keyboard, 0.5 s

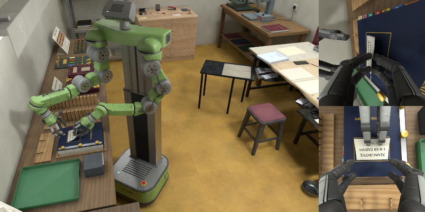R -653 1107 1272, 38 92 8, 21 0 -98, 80, tips 18 -48 147, 18 48 146, -18 48 147, -18 -48 146. L -568 1139 1282, -75 65 -17, 63 76 14, 0, tips 18 5 146, 18 -7 146, -18 -7 146, -18 4 146. Base. Camera 1208, -1 58 81, 100 1 0

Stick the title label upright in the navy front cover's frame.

R> d2 l1 L> w1
